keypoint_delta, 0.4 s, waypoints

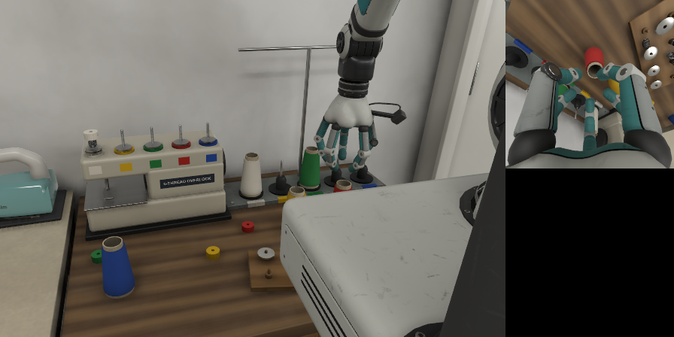R 208 372 816, 0 100 1, -99 0 -17, 48, tips 0 -32 146, 30 -10 146, 19 26 146, -19 26 146, -31 -10 146. Base. Camera 524, 1 44 90, 100 -2 0

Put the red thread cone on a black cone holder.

R505504486504500499495500497t500500500i500500500m500501500r500500500l500500500 B500500500
